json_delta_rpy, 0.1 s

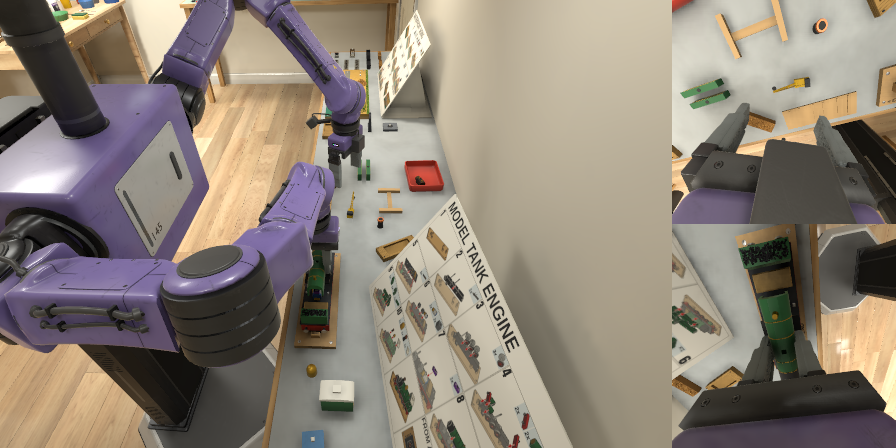R 382 25 94, 0 0 -100, -100 -2 0, 32. L 426 333 114, 0 -1 -100, -45 -89 1, 94. Base. Camera 479 -485 701, -8 72 -69, 100 7 -3

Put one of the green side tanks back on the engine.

{"right": {"grip": 0.23}, "left": {"position": {"x": 2.8, "y": 22.0, "z": -0.6}, "rotation": {"roll": 0.0, "pitch": 0.0, "yaw": 4.0}}}
